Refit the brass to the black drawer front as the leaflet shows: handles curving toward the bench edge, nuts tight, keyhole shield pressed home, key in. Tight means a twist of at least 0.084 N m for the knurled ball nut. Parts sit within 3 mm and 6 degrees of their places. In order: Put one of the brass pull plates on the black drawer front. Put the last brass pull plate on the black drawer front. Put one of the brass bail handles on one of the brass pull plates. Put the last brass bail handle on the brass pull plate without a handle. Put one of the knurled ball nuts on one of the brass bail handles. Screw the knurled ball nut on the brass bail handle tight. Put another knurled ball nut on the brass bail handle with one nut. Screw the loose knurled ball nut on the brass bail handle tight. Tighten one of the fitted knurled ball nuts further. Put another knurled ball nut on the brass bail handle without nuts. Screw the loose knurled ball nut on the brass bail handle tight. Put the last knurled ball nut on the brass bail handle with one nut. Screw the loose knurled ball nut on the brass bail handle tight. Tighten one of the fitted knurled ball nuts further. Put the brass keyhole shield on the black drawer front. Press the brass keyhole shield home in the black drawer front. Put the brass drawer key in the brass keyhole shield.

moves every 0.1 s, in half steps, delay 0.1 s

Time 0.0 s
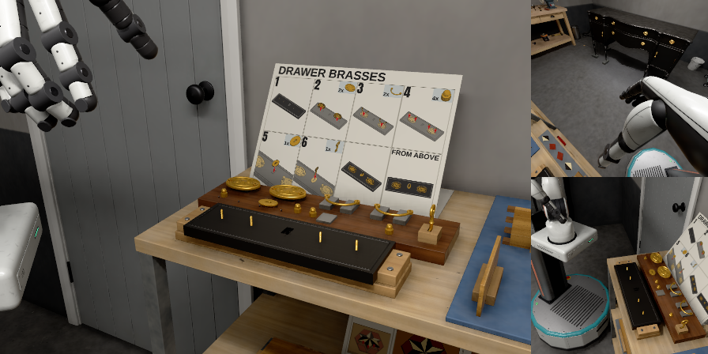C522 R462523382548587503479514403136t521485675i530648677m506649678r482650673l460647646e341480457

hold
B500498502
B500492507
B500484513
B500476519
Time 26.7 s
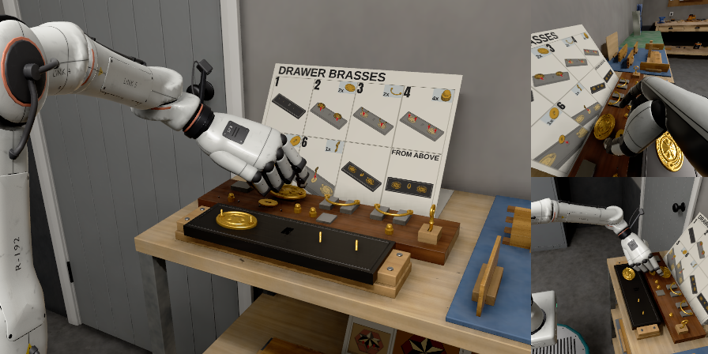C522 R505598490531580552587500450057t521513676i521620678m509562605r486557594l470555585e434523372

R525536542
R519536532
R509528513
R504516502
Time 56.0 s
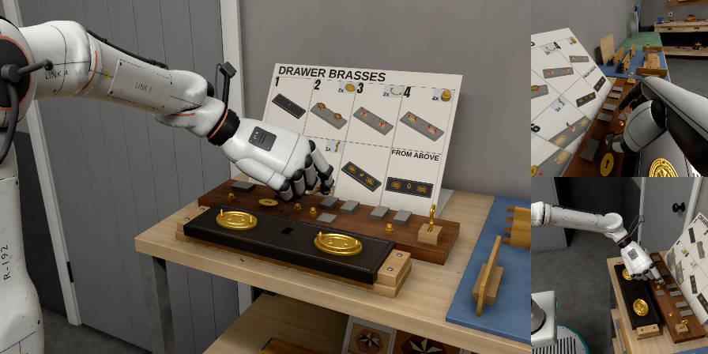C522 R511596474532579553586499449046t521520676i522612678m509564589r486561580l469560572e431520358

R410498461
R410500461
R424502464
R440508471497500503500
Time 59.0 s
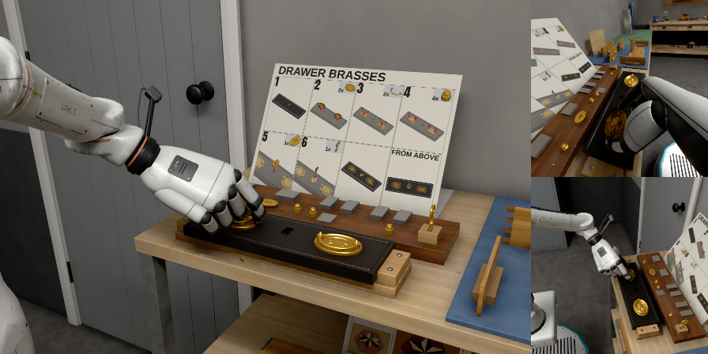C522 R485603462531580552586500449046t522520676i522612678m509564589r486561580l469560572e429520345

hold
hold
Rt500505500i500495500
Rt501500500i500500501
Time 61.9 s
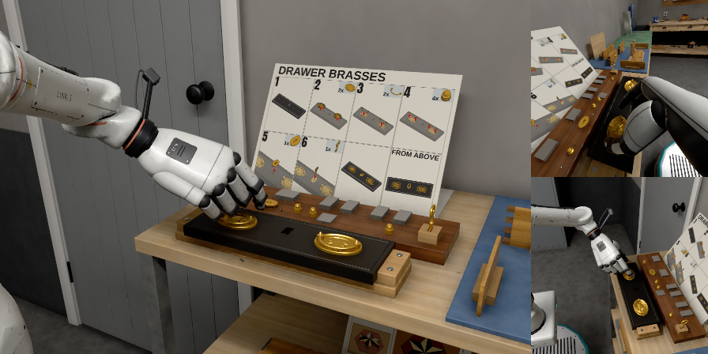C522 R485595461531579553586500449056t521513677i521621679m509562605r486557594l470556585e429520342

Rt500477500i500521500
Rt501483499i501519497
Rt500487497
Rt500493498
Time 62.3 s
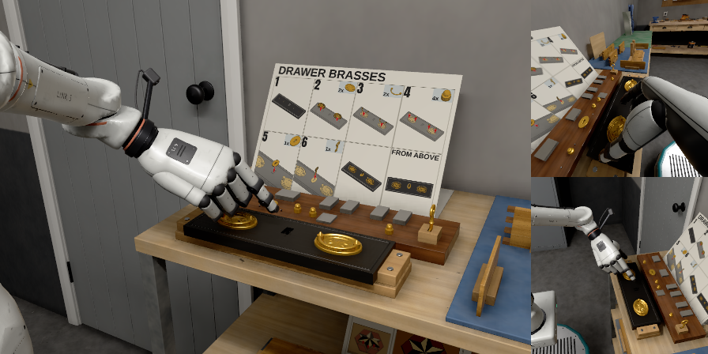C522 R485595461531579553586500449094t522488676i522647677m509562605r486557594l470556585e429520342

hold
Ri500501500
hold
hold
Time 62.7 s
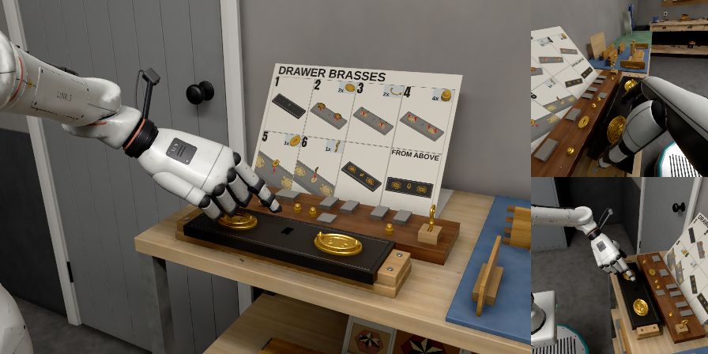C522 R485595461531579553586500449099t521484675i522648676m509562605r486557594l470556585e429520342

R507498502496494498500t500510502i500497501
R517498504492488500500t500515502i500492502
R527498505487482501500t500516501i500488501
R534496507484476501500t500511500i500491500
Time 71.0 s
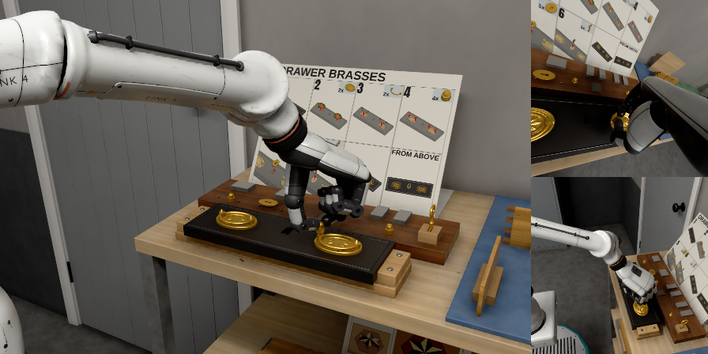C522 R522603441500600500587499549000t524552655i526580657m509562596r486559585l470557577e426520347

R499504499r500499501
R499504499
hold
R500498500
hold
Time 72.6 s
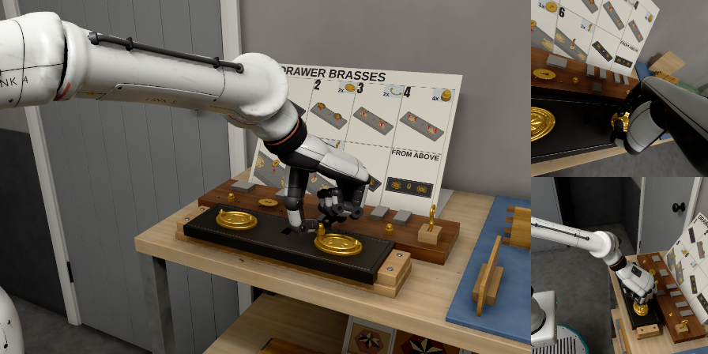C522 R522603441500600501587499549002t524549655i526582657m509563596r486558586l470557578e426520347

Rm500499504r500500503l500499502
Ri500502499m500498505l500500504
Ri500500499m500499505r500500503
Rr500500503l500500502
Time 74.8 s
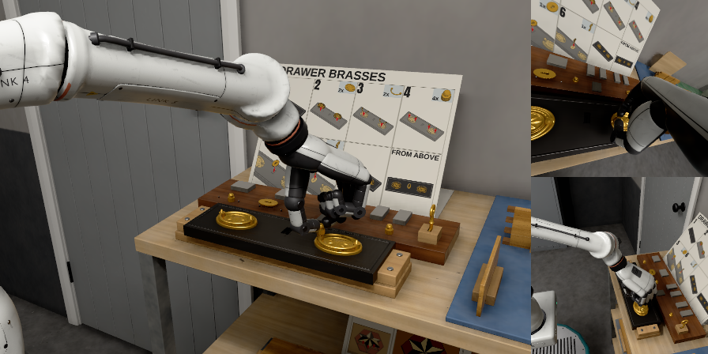C522 R522603441500600500587500550000t524551654i526580657m509562599r486557588l470557579e426520347

Rm500500496r500501496l500501497
Rm500501496
Rr500502498l500501498
hold
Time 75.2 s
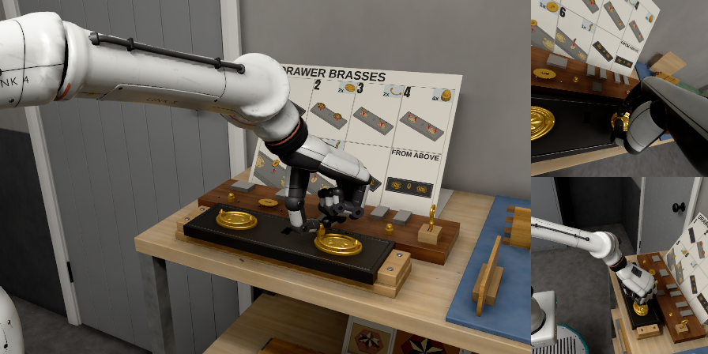C522 R522603441500600500587500550000t524552654i526580657m509563594r486559584l469558576e426520347

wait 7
Rm500500501r500500501l500500501
Rt500497500i500503500m500500503r500500503l500500502
Rt499495500i500505500m500500504r500499504l500499503
Rt496496500i504504500m500500504l501499503
Rt491500500i509500500m500500503r500500503l501499503
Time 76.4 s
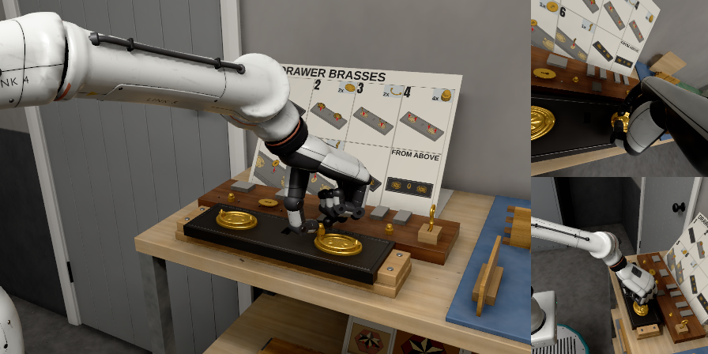C522 R522603441500600500587500550005t523548654i527584657m509563598r486558588l469557579e426520347

Rt488505500i511495500m500500503r500500503
Rt490507500i508494500m500500503l500500502
Rt496507500i503494500r500500502
Rt502506499i498494499m500500502
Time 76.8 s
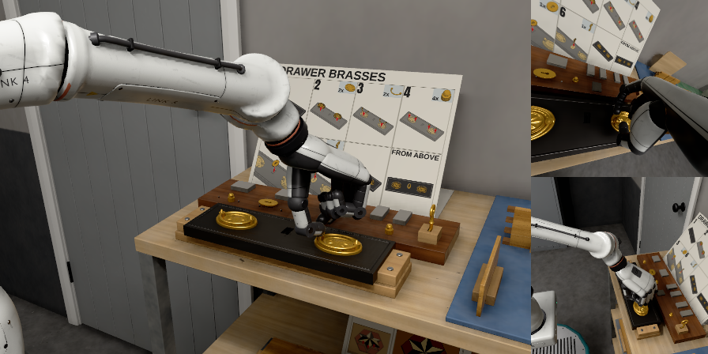C522 R522603441500600500587500550000t510554654i539578657m509563601r486558591l469557582e426520347

Rt506506499i496493498l501500501
Ri496495499r500500501
Rt505503500i497497499
Rt506502499i497498498m500500501r500500501l500500501
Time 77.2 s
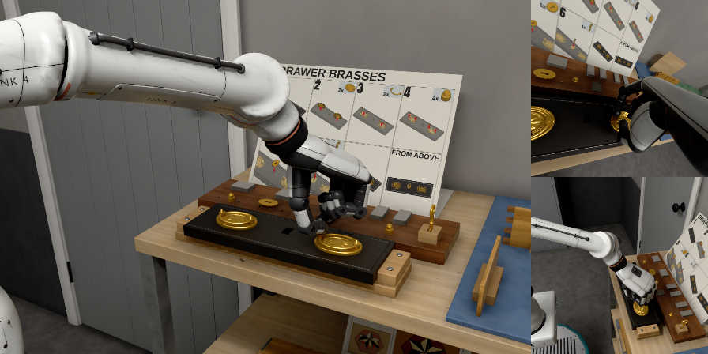C522 R522603441500600501587499550000t513557655i536575658m509563603r486558592l470557582e426520347

Rt507502498i496498497
Rt508501498i495498497
Rt508502498i494497497
Rt508503497i495497497
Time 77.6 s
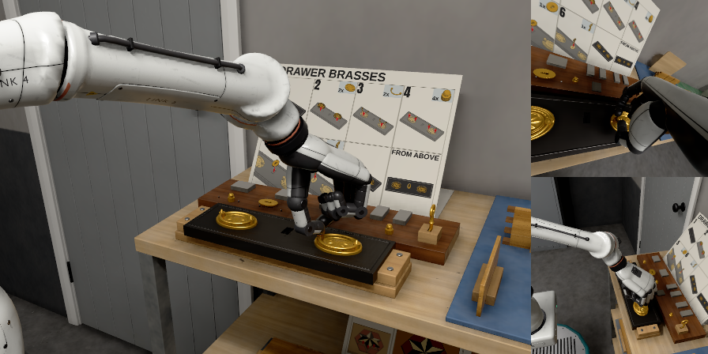C522 R522603441500600500587499550000t518553655i530579657m509563603r486558593l470557583e426520347

R499500499t508504498i496496498r500500501
Rt507505497i498496498
Rt504500499i499500500
Rt502497499i499503500
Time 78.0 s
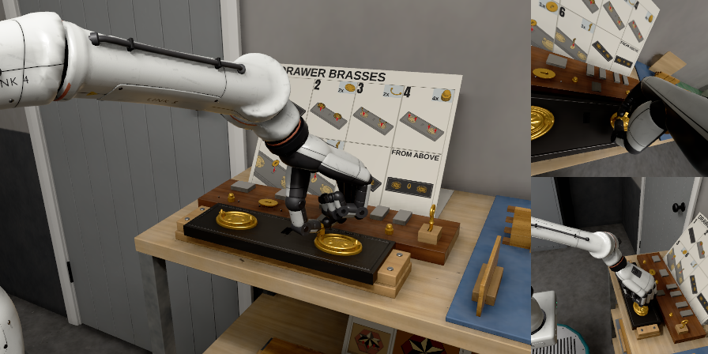C522 R522603440500600500587499550000t524552655i526580657m509563603r486558593l470557583e426520347

Rt501495500i499505500
Rt498496500i501504500
Rt492499500i506501500
Rt488503500i511497500
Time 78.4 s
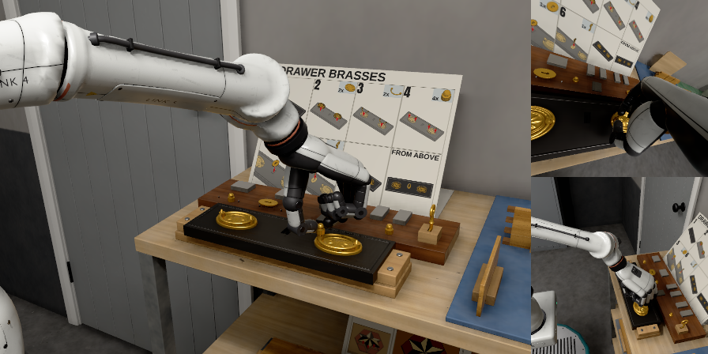C522 R522603441500600500587500550004t522548654i528584657m509563603r486558593l470557583e426520347

Rt487506500i511494500
Rt493507500i506494500
Rt499507500i500494499
Rt504506499i496494498m500501501
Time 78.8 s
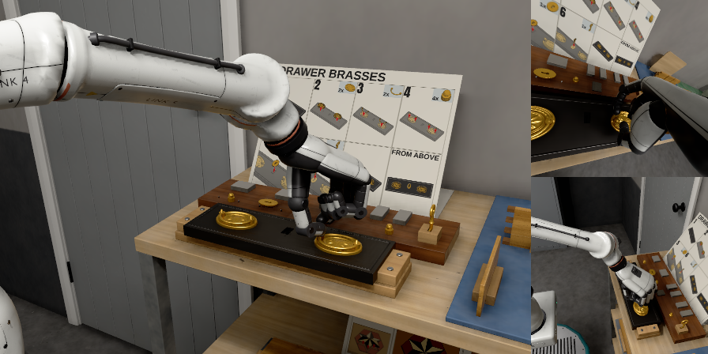C522 R522603441500600500587500550000t511555654i538577657m509563603r486558593l470557583e426520347

Rt506506499i496494498
Rt505503500i497496499
Rt506502499i497497498
Rt506501498i496497497
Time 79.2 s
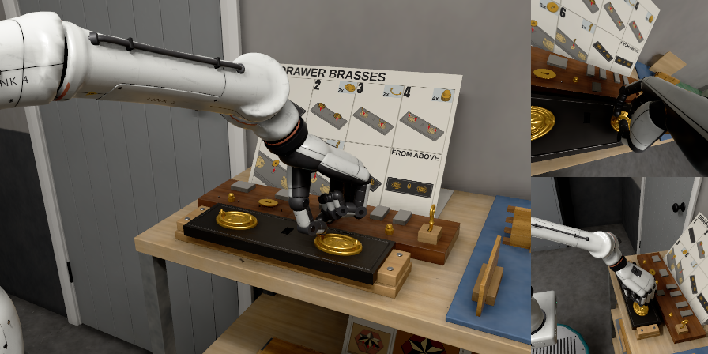C522 R522603441500600500587499550000t513557655i536576658m509564604r486558593l470557583e426520347

Rt507501498i495498497
Rt508502498i495497497
Rt508503498i495497498
Rt508503497i496496497
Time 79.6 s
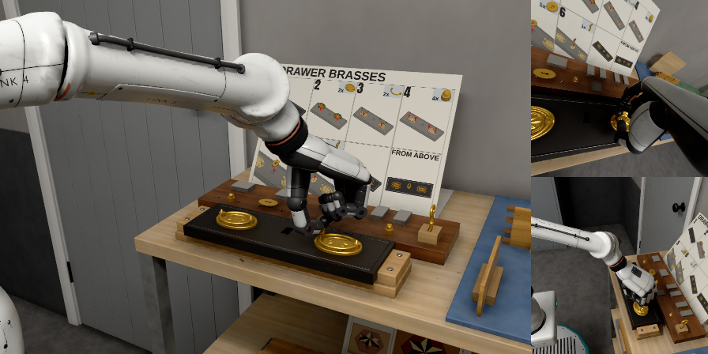C522 R522603441500600500587499550000t519553655i530579658m509564604r486558593l470557583e426520347

Rt508504497
Ri499496498
Rt503498500i499502500
Rt502495500i499505500
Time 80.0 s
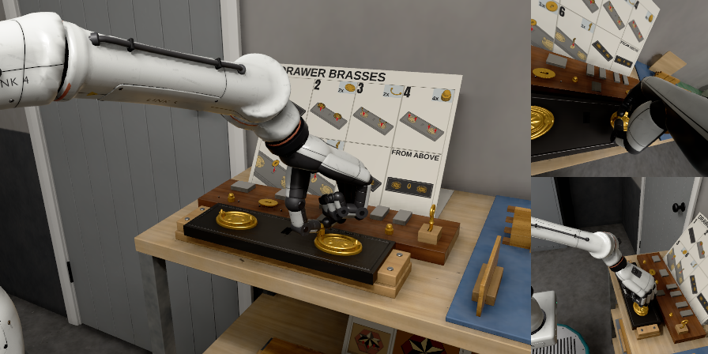C522 R522603440500600500587500550000t525552654i526580657m509564604r486558593l470557583e426520347

Rt500495500
Rt494497500i503502500
Rt489502500i509498500
Rt487506500i512495500
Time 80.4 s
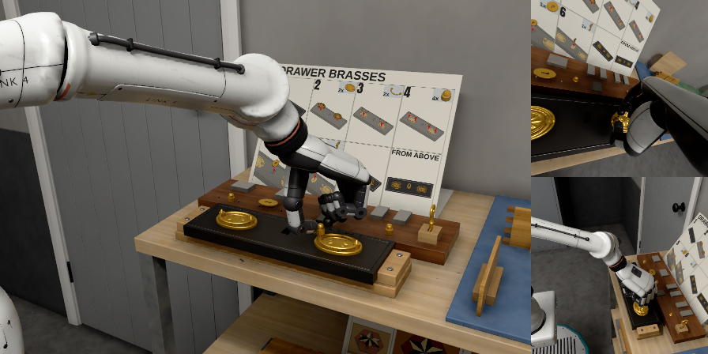C522 R522603441500600500587500550004t520548655i530583657m509564605r486558593l470557583e426520347

Rt490507500i508494500
Rt497506499i503494499
Rt503506499i498494499
Rt505506499i495494498
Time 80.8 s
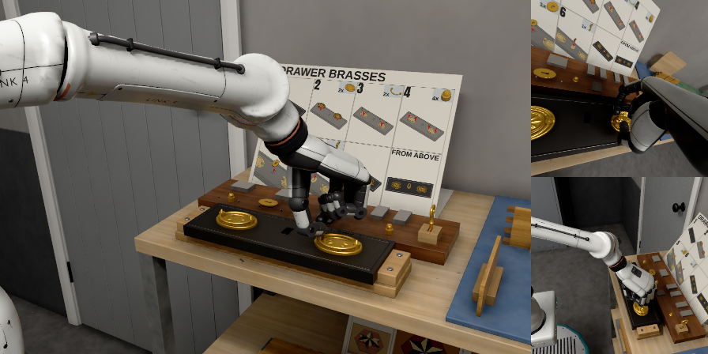C522 R522603441500600500587500550000t512556654i538575656m509564605r486558593l470557583e426520347

Rt505504500
Rt505503499
Rt506502499i497497498
Rt507502498i496497497
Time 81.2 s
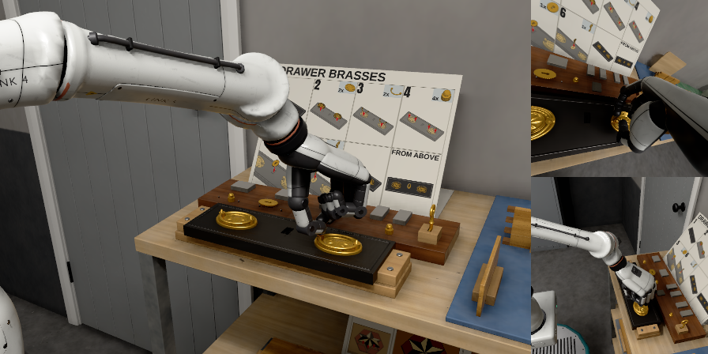C522 R522603441500600500587499550000t514556655i535577658m509564605r486558593l470557583e426520347

Rt507502498i495497497
Rt508502498i495497497
Rt508503497i495497497
Rt507504497i496496497
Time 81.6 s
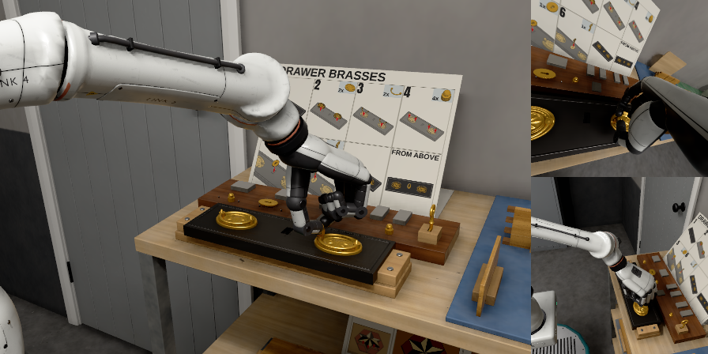C522 R522603441500600500587500550000t521552655i529580658m509564605r486558593l470557583e426520347

Rt506504497
Rt503499500i499501500
Rt502496500i499504500
Rt501495500i499505500
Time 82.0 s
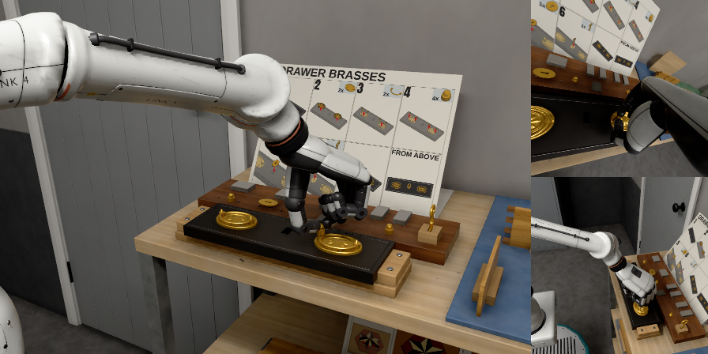C522 R522603441500600500587500550000t525551655i526581657m509564605r486558593l470557583e426520347

Rt497496500i502503500
Rt491500500i507500500
Rt487504500i511496500
Rt488507500i510494500
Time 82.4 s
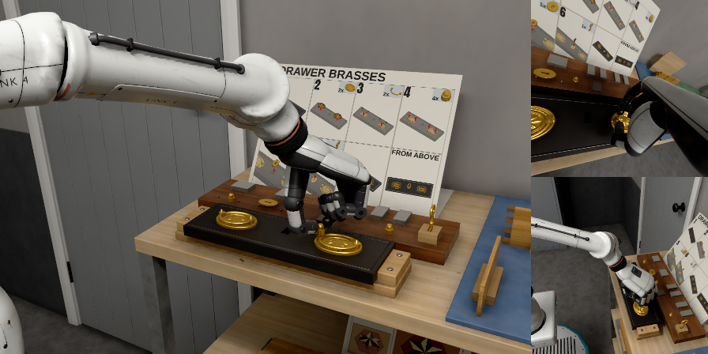C522 R522603441500600500587500550003t516549655i533583657m509564605r486558593l470557583e426520347

Rt494507499i505494499
Rt501507499i500494499
Rt505506499i496494498
Rt506505499i496494498
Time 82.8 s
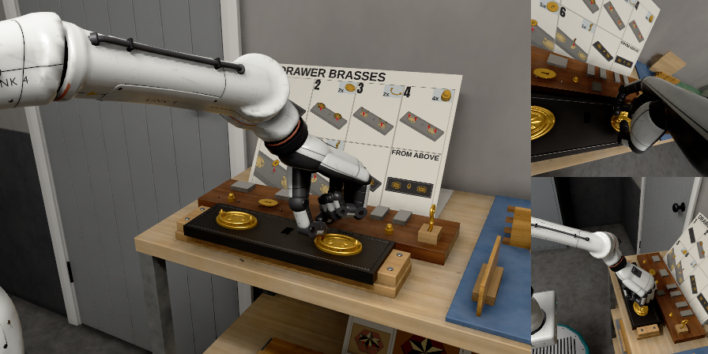C522 R522603441500600500587499550000t512557654i537575656m509564605r486558593l470557583e426520347

Rt505503500i497497499
Rt506502499i497497498
Rt507502499i496497498
Rt508501498i495498497
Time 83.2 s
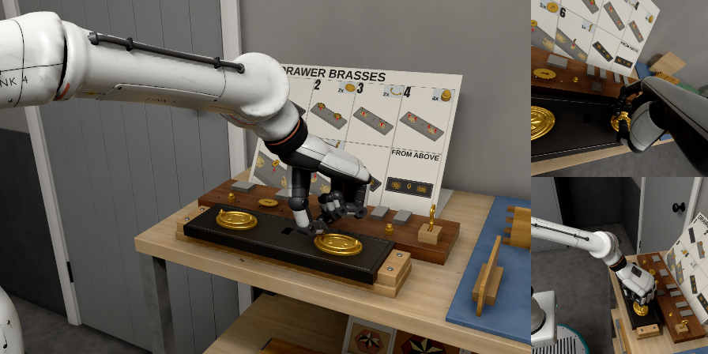C522 R522603441500600500587499550000t514555655i535577658m509564605r486558593l470557583e426520347

Rt508502498i494497497
Rt508503497i495497497
Rt508504497i496496497
hold
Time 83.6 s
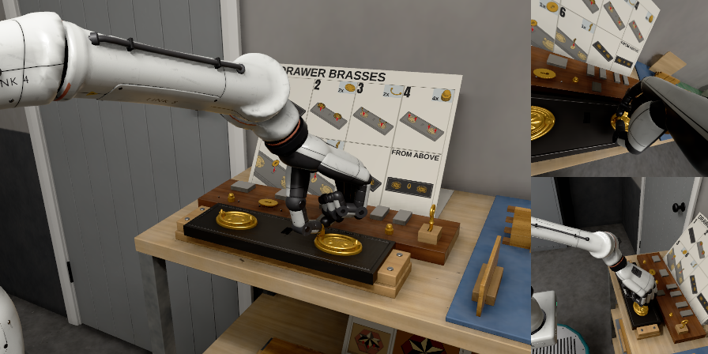C522 R522603441500600500587500550000t522552655i528580657m509564605r486558593l470557583e426520347

Rt504504498i499496498
Rt502497500i499502500
Rt502495500i499505500
Rt499495500i500505500
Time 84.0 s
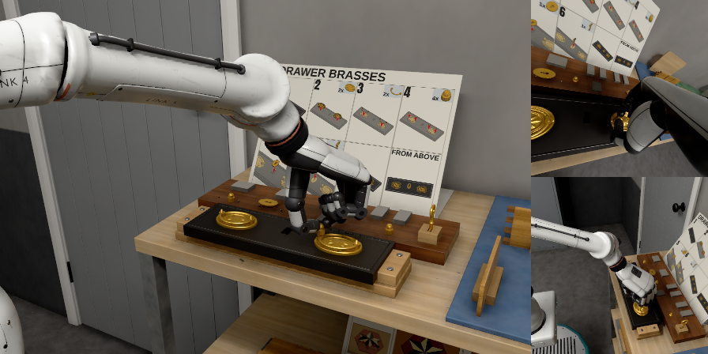C522 R522603441500600500587500550002t526550655i526582657m509564605r486558593l470557583e426520347

Rt494498500i505502500
Rt488503500i510497500
Rt487506500i512494500
Rt491507500i507494500
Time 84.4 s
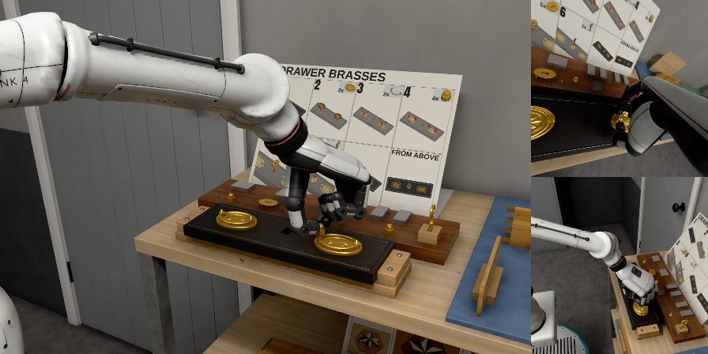C522 R522603441500600500587500550001t514551655i536581657m509564605r486558593l470557583e426520347

Rt498506499i501494499
Rt504506499i497494499
Rt506506498i496494498
Rt505503500i497496499
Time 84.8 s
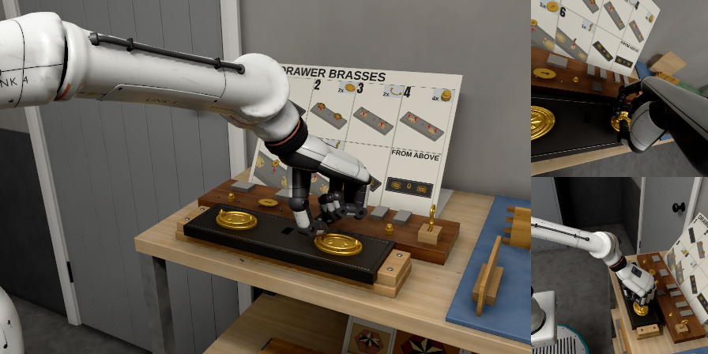C522 R522603441500600500587499550000t513557654i537575657m509564605r486558593l470557583e426520347

Ri496497498
Rt506502499i496498498
Rt507502498i495498497
Rt508502498i495497497
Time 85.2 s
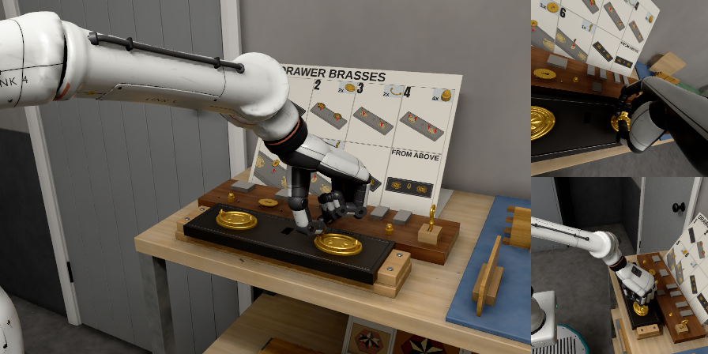C522 R522603441500600500587499550000t515555655i533578658m509564605r486558593l470557583e426520347

Rt508502497i495497497
Rt508503497i496496497
Rt507504497i497496497
Rt505505498
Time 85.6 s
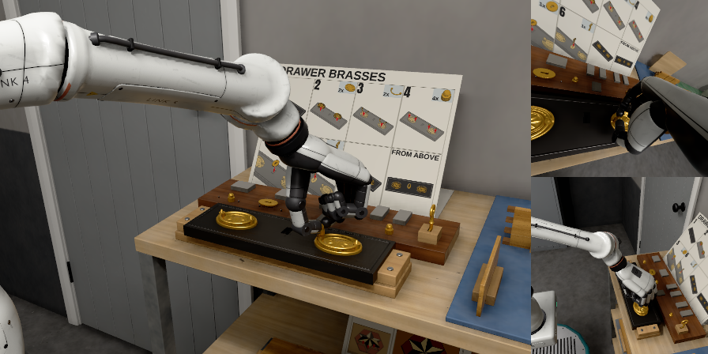C522 R522603440500600500587500550000t523552655i527579657m509564605r486558593l470557583e426520347

Rt503499500i499501500
Rt502496500i499504500
Rt501495500i499505500
Rt496496500i503503500
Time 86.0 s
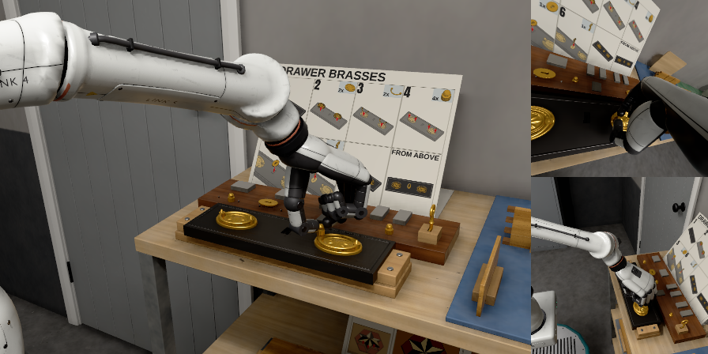C522 R522603441500600500587500550003t526549655i526583657m509564605r486558593l470557583e426520347

Rt490500500i508499500
Rt487505500i512495500
Rt489507500i509494500
Rt495507499i503494499
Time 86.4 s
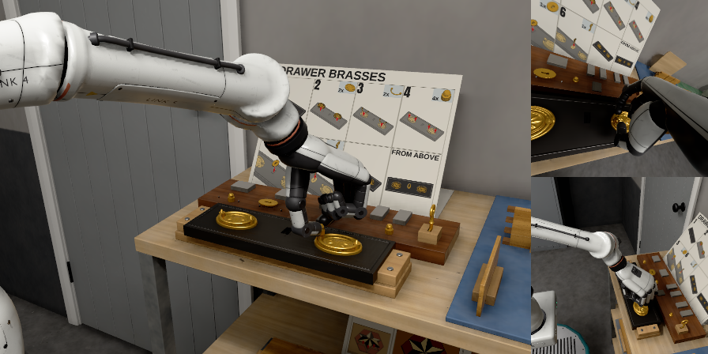C522 R522603441500600500587500550000t512552655i538579657m509564605r486558593l470557583e426520347

Rt501506499i498494499
Rt505506499i496494498
Rt506504500i496496499
Rt505503499
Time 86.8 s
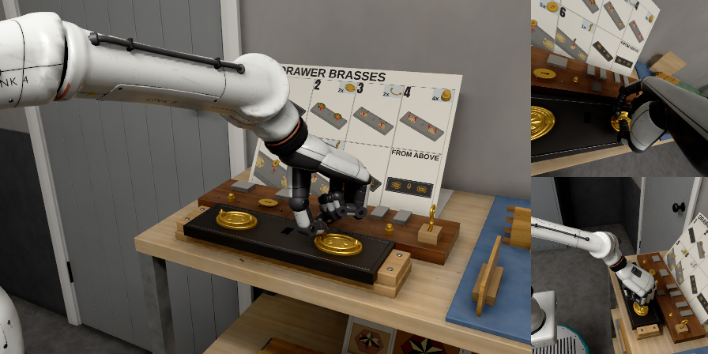C522 R522603441500600500587499550000t512557655i536576657m509564605r486558593l470557583e426520347

Rt506502499i497497498
Rt507502498i497497497
Rt508502498i496497497
Rt508502498i495497497
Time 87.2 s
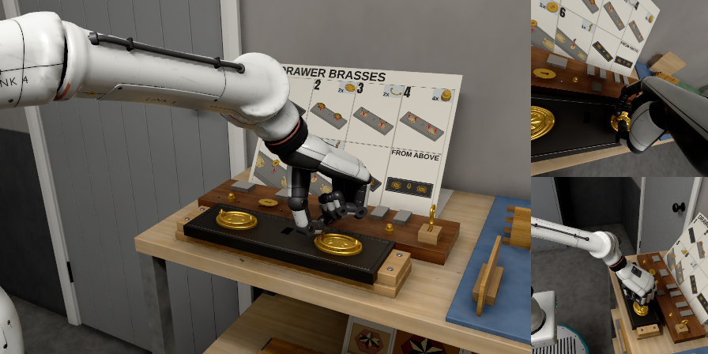C522 R522603441500600500587499550000t517554655i533578658m509564605r486558593l470557583e426520347

Rt507503497i494497497
Rt507504497i495496497
Rt506504497
Rt503499499i499500499
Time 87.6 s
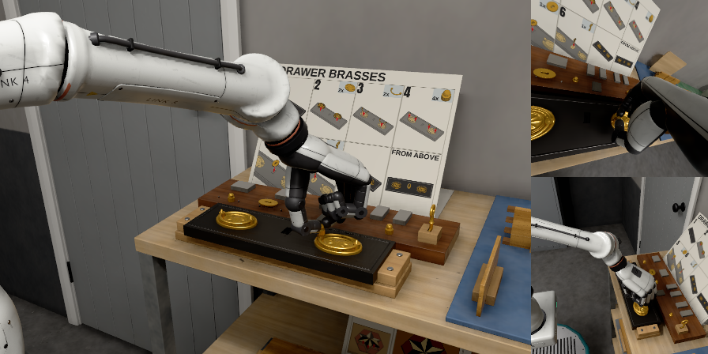C522 R522603441500600500587500550000t524552655i526580657m509564605r486558593l470557583e426520347

Rt502497500i500503500
Rt501495500i499505500
Rt498496500i501504500
Rt492499500i506501500
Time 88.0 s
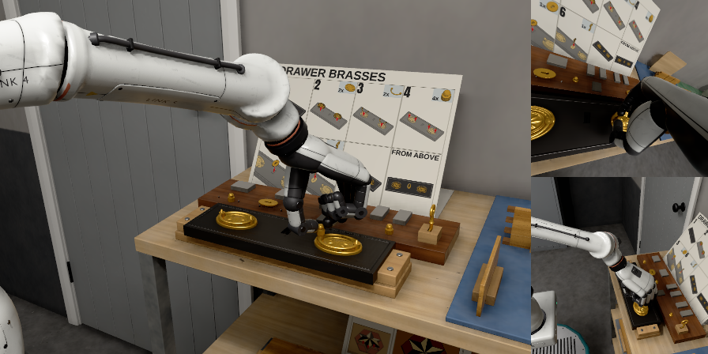C522 R522603441500600500587500550005t525548654i526584657m509564605r486558593l470557583e426520347

Rt488504500i511497500
Rt488507500i511494500
Rt493507500i506494500
Rt499506499i500494499
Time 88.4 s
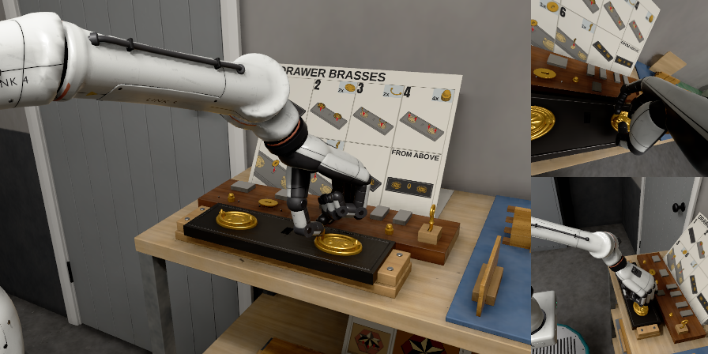C522 R522603441500600500587500550000t511554654i539579657m509564605r486558593l470557583e426520347

Rt504506499i496493498
Rt505506499i495494498
Rt505503500
Rt506502499i497497498
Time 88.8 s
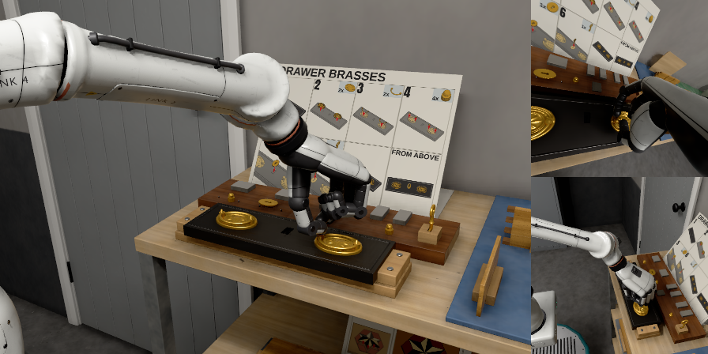C522 R522603441500600500587499550000t512557655i536576658m509564605r486558593l470557583e426520347

Rt507502498i497497497
Rt508502498i496497497
Rt508502498i495497497
Rt508503497i494497497
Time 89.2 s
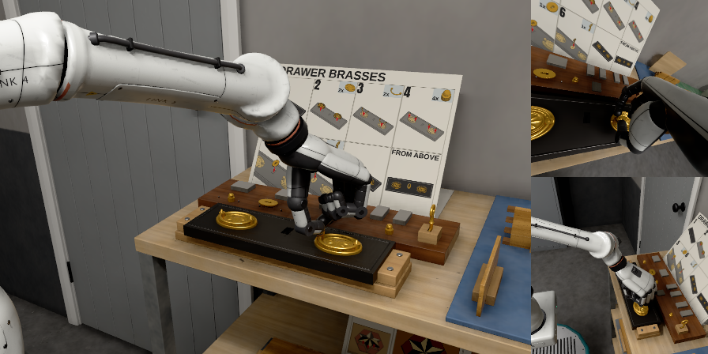C522 R522603441500600500587499550000t518553655i532578658m509564605r486558593l470557583e426520347

Rt508503497i495497497
hold
Rt505505498
Rt502498500i499502500
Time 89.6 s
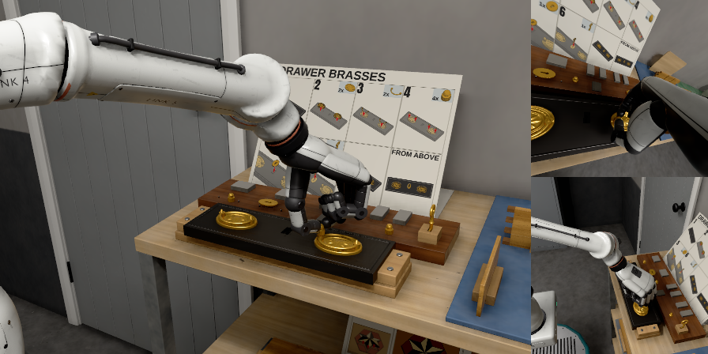C522 R522603440500600500587500550000t524552655i527580657m509564605r486558593l470557583e426520347

Rt502495500i499505500
Rt500495500
Rt495497500i504502500
Rt489502500i509498500
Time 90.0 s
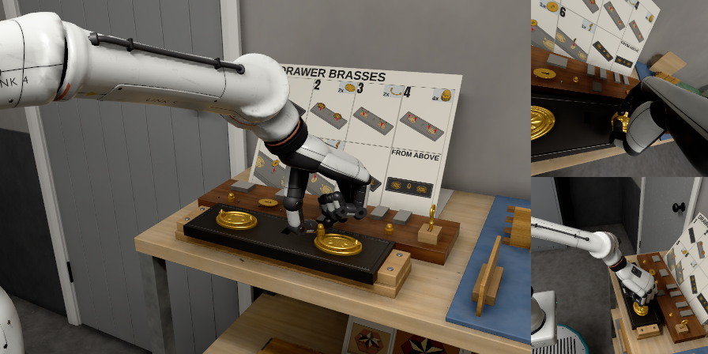C522 R522603441500600500587500550005t524547655i527584657m509564605r486558593l470557583e426520347

Rt487506500i512494500
Rt490507500i508494500
Rt496506499i502494499
Rt502506499i497494499
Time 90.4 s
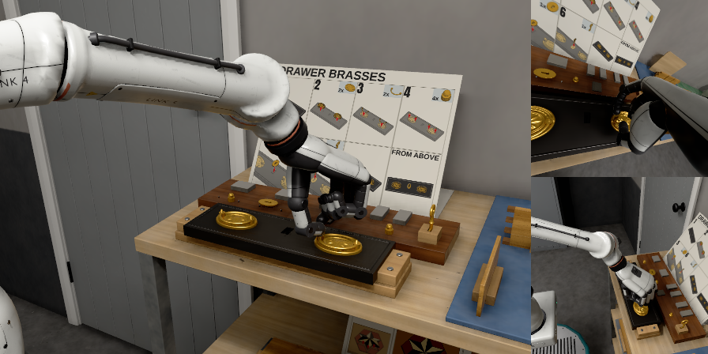C522 R522603441500600500587500550000t511554654i538577657m509564605r486558593l470557583e426520347

Rt506506499i496494498
Ri497496499
Rt505502499i497497498
Rt506502499i496497498
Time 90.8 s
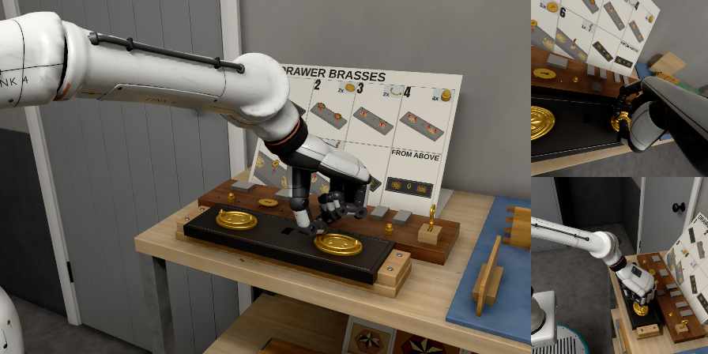C522 R522603441500600500587499550000t513557655i536576657m509564605r486558593l470557583e426520347

Rt507501498i495498497
Rt508502498i495498497
Rt508502498i495497497
Rt508503498i496496498
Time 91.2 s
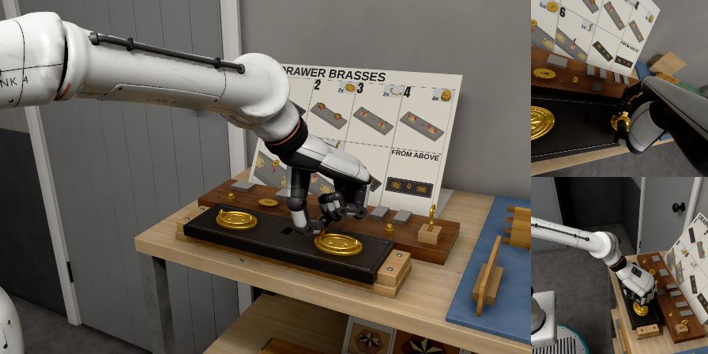C522 R522603441500600500587500550000t519553655i530579658m509564605r486558593l470557583e426520347

Rt507504498i496496498
Rt506504497
Rt503499499i499501499
Rt502496499i500504499
